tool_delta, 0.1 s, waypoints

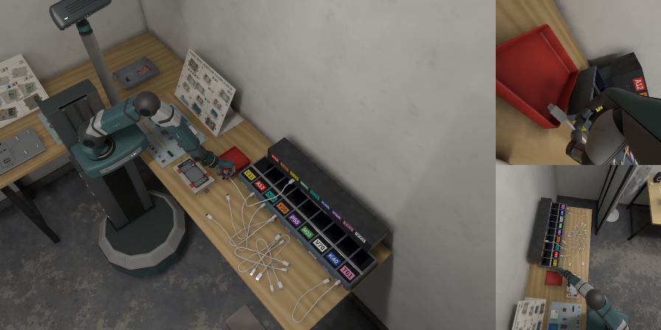R -139 1659 1078, 16 93 -34, 91 0 41, 0, tips 18 37 106, 21 49 107, 6 44 63. Base. Camera 1703, -2 82 57, 100 3 0

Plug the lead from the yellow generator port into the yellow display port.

R497499496500500500500t501508496i500493496m500500500 B499500500
